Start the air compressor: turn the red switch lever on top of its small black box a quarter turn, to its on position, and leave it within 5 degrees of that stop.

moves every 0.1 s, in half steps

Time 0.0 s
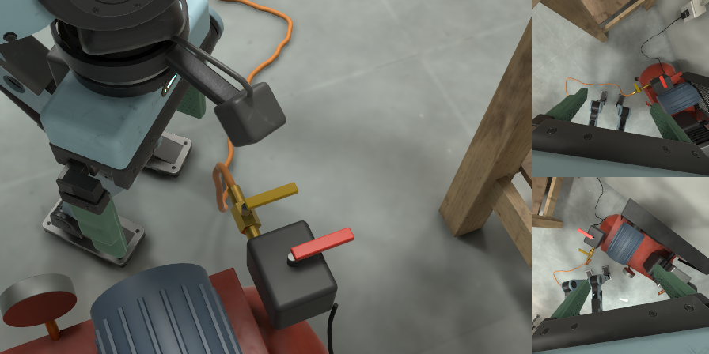C559 R483611313499600500460499408110e408566298 L545615392500600500460499408110e555577466

hold
R506504503500506500500
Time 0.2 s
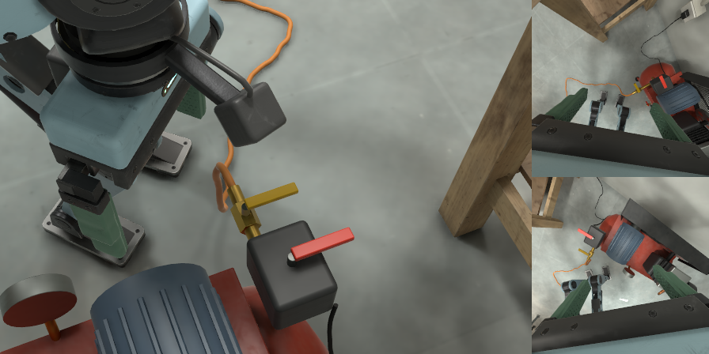C559 R483611313499600500460499408110e408566298 L545615392500600500460500408110e555577466

R517512510500516500500
R526520518500526500500
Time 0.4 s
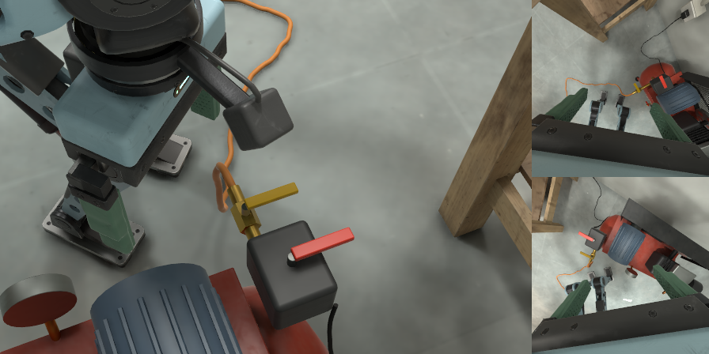C559 R485613315499600500453499412110e410565298 L545615392500600500460500408110e555577466

R534528523500534500500
R537530525500538500500
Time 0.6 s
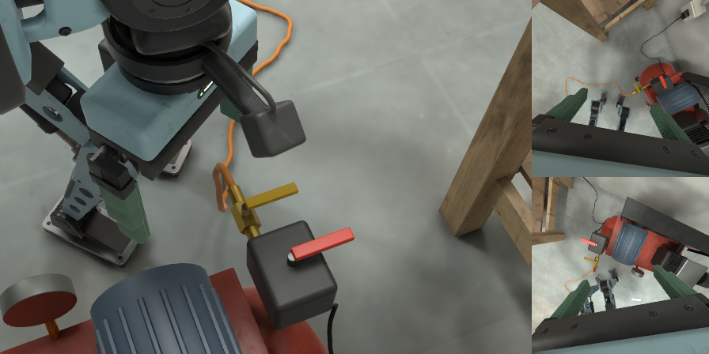C559 R489616317499600499441499419110e413561299 L545615392500600500460500408110e555577466

R539532524500538500500
R539532524500538498500
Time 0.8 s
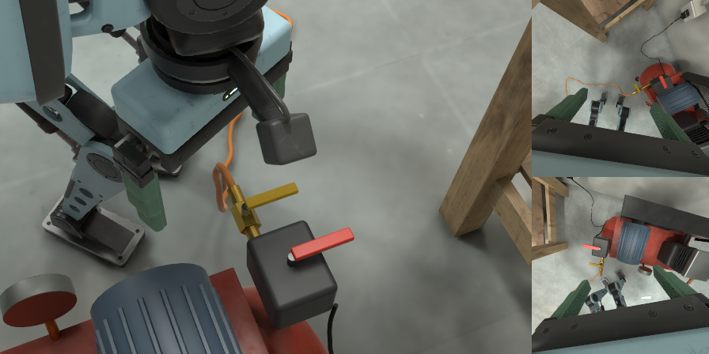C559 R493620320499600499430499429110e418557301 L545615392500600500460500408110e555577466

R537534525502540498500
R534534523502540500500
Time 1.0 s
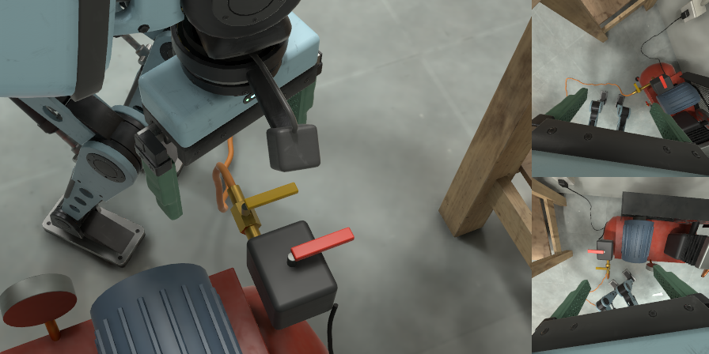C559 R497623323499600500420499440110e423554302 L545615392500600500460500408110e555577466

R536534523500538500500
R536536523500538498500
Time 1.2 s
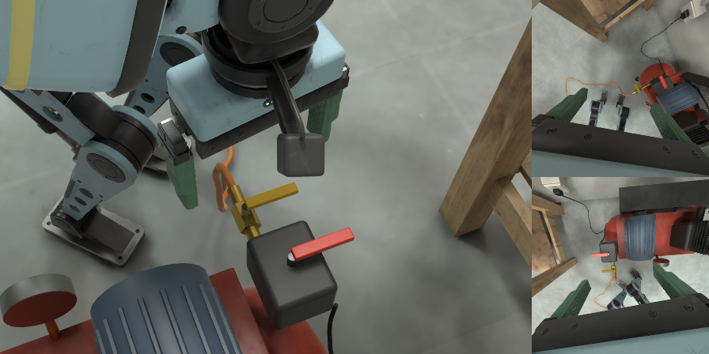C559 R501627325499600500412499453110e429551303 L545615392500600500460500408110e555577466

R534538521500538498494
R532540521500538498500
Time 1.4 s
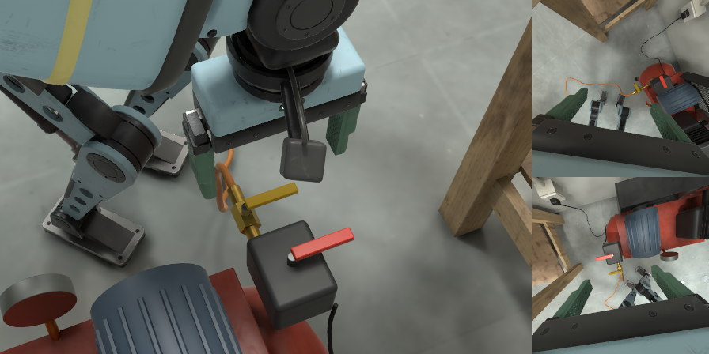C559 R505632327499600499406499466104e435549305 L545615392500600500460500408110e555577466

R530540521502538500494e549498509
R530540519502540500500e546516498
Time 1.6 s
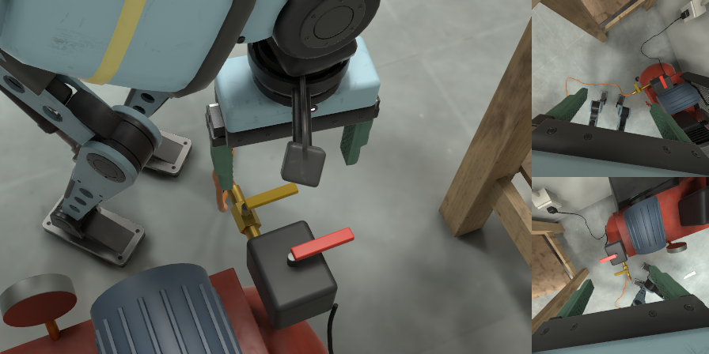C559 R508636330499600500402499481098e441549306 L545615392500600500460500408110e555577466

R530542519500540498494e543530490
R528544519500538498500e541538486
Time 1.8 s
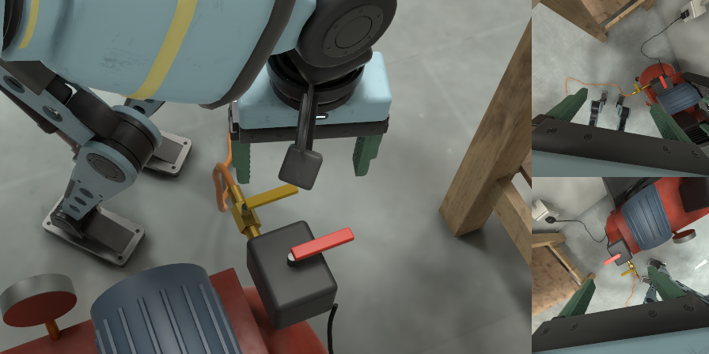C559 R511641332500600500400500496092e446552305 L545615392500600500460500408110e555577466

R528544517500538500495e541542486
R526544516500538500500e542536494
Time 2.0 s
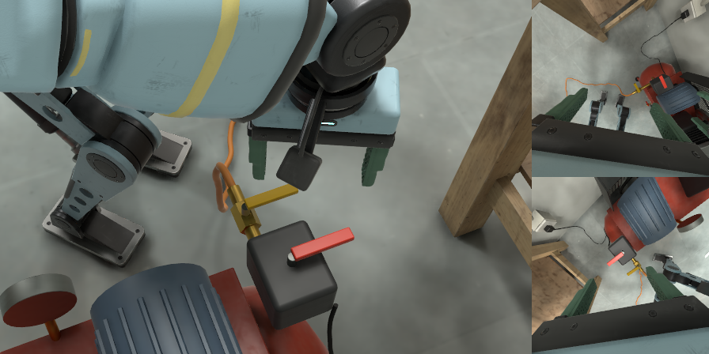C559 R514646334499600500401499511087e451557304 L545615392500600500460500408110e555577466

R524546516500538500494e538534496
R524546516500538498500e533544491
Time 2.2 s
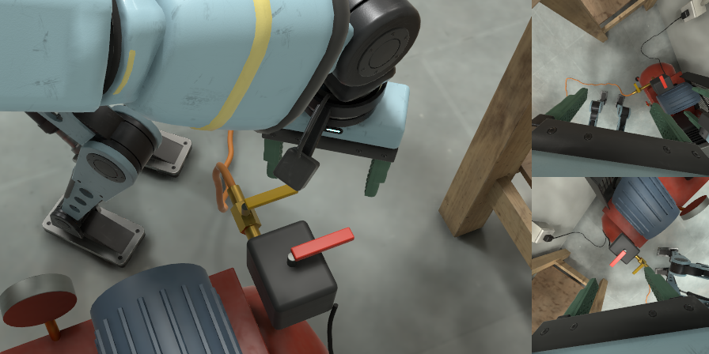C559 R517651335499600500403499525081e455560304 L545615392500600500460500408110e555577466

R523548514500540498494e533544493
R519550512502540500500e532542495
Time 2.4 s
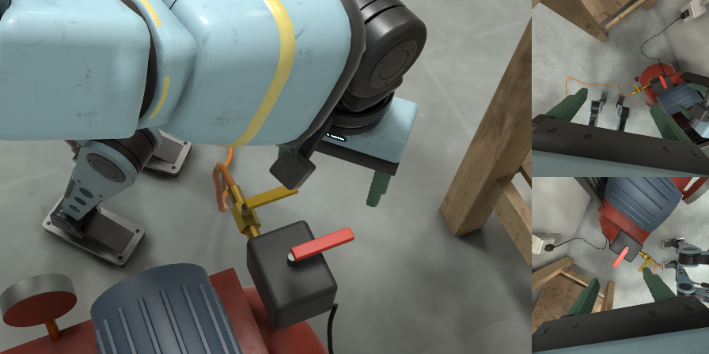C559 R519656337499600500408500540075e459565303 L545615392500600500460500408110e555577466

R519550514502538500495e527548493
R517550512500538498500e526546496
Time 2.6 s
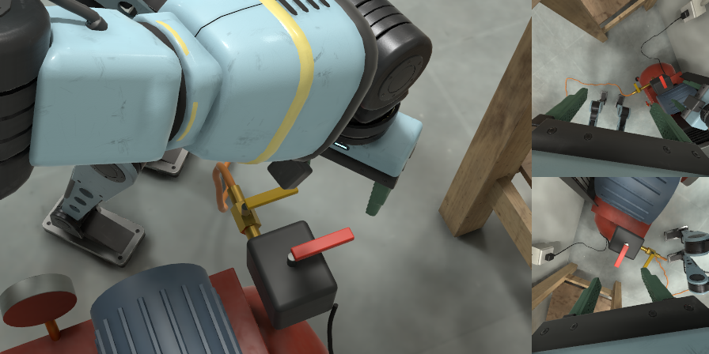C559 R521662338499600500415499552070e463570302 L545615392500600500460500408110e555577466

R515552511500538500500e526548497
R515550509500536500500e522544498
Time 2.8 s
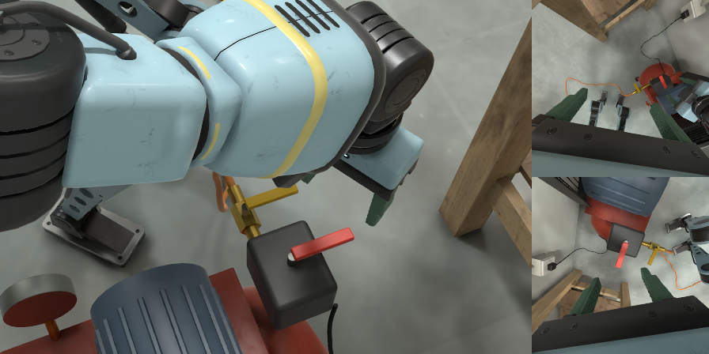C559 R523667339499600500423499564070e465575302 L545615392500600499460499408110e555577466

R511548507500534500500e518542498
R509536505500528498500e512532499
